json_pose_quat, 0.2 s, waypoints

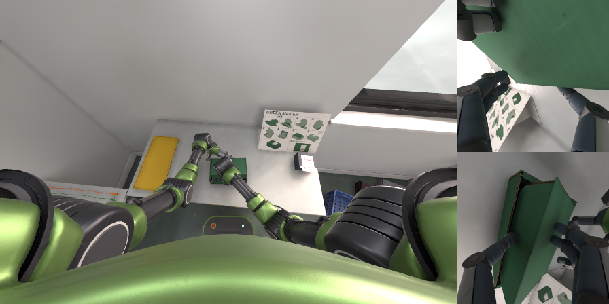R 414 29 121, 45 15 -88, 79 39 47, 57, tips 0 -36 145, 12 41 147, -12 35 147. L 531 10 102, -23 -74 -63, 43 50 -75, 80, tips 0 50 145, 12 -48 147, -12 -48 147. Base. Head 0 62. Camera 98 1 1007, 47 0 -88, 0 -100 0
{"right": {"position": [0.414, 0.029, 0.121], "rotation": [0.154, 0.521, 0.818, 0.190], "gripper": 0.057, "thumb": [0.000, -0.036, 0.145], "index": [0.012, 0.041, 0.147], "middle": [-0.012, 0.035, 0.147]}, "left": {"position": [0.531, 0.010, 0.102], "rotation": [0.005, -0.252, -0.866, 0.431], "gripper": 0.080, "thumb": [0.000, 0.050, 0.145], "index": [0.012, -0.048, 0.147], "middle": [-0.012, -0.048, 0.147]}, "base": [0.000, 0.000, 0.000], "head": [-0.003, 1.083]}

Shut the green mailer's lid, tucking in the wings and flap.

{"right": {"position": [0.405, 0.018, 0.118], "rotation": [0.170, 0.502, 0.824, 0.199], "gripper": 0.064, "thumb": [0.000, -0.041, 0.145], "index": [0.012, 0.044, 0.147], "middle": [-0.012, 0.039, 0.147]}, "left": {"thumb": [0.000, 0.049, 0.145]}}
